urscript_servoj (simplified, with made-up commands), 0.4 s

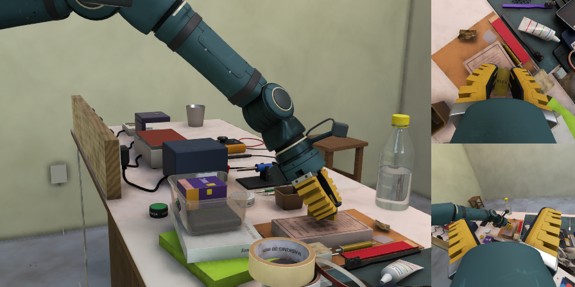R joints 26 -5 -3 143 109 56 26, 461 -256 423, 88 46 -7, 46 -89 -7, 87. L joints -27 81 -29 60 60 24 109, 746 -85 63, 43 -39 -82, -66 -75 0, 20. Torso joints 112. Camera 347 -738 353, 28 93 -24, 96 -29 1
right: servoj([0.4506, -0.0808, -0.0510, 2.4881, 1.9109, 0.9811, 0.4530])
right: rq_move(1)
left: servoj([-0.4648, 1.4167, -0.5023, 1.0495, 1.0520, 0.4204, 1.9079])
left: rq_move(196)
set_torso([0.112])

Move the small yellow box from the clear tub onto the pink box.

right: servoj([0.4505, -0.0796, -0.0509, 2.4876, 1.9111, 0.9813, 0.4527])
left: servoj([-0.4587, 1.4281, -0.4988, 1.0430, 1.0541, 0.4122, 1.9065])
left: rq_move(209)
